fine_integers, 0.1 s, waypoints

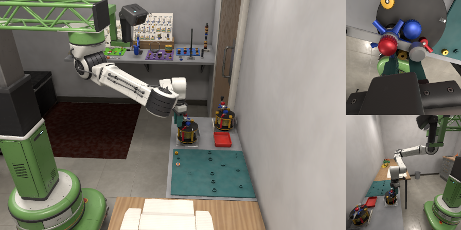R 697 163 114, 0 0 -100, 51 -86 0, 24. Base. Camera 784 -1064 897, -8 86 -51, 100 10 1
69741,16296,11398,-30277,-8281,40,2351,0,0,0

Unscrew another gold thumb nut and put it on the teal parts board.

69770,16265,11373,-30257,-8353,21,0,-40,-40,-2
